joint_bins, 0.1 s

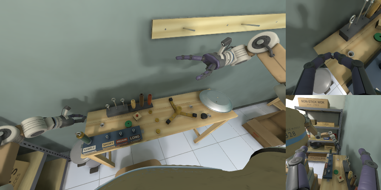R joints 62 64 -36 79 -82 65 121, 382 -279 485, -1 100 -7, 100 1 2, 126, tips 0 -74 146, 0 74 147. L joints 20 26 2 84 -69 -36 124, 498 282 128, 53 -41 -74, -62 -79 0, 2, tips 0 8 145, 0 -11 146. Torso joints 580. Base. Head -14 47. Camera 94 -17 689, 65 -17 -74, -25 -97 0

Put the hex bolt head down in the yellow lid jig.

128 128 128 128 128 128 128 255 128 128 128 128 128 128 128 128 128 128 128 128 128 0 128 128 128 128 128 128 128 128 121 128 128 128
